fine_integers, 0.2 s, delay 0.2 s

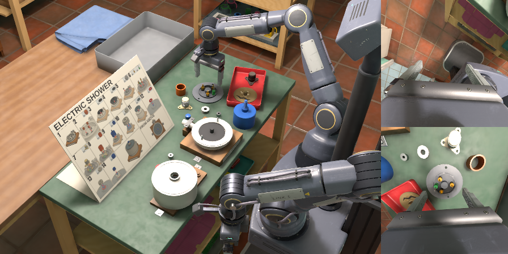R 568 -237 76, 0 0 -100, 100 0 0, 90. L 130 370 113, 0 0 -100, 42 -91 0, 110. Base. Camera -177 1031 1277, 39 -59 -71, -84 -55 0
56778,-23732,7597,22225,22202,-41,8967,12987,36968,11273,30674,6769,-28,11000,0,0,0

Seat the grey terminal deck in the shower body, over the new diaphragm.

56789,-23603,6557,22245,22149,-35,8967,12959,36974,11274,30667,6767,-23,11000,8,6,5
